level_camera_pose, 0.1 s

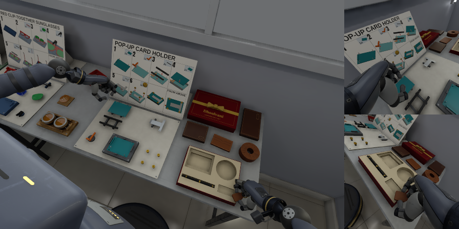R 277 750 143, -28 96 -5, -12 1 99, 14, tips 18 26 107, 18 65 108, 6 44 67, -10 41 60, -22 41 54. L -259 645 533, 30 90 -30, -72 0 -70, 9, tips 17 -30 107, 17 -64 108, 7 -43 74, -10 -40 66, -22 -39 59. Base. Camera 785, 3 82 57, 100 -4 0
R569688286472596495488501599014t500500500i500500500m500500500r500500500l500500500 L435661383530590470428500430009t500500500i500500500m500500500r500500500l500500500 B500500500

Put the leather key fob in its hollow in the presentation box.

R567687287474597500503501600011t500502499i500497499 Lt500499500r500500499
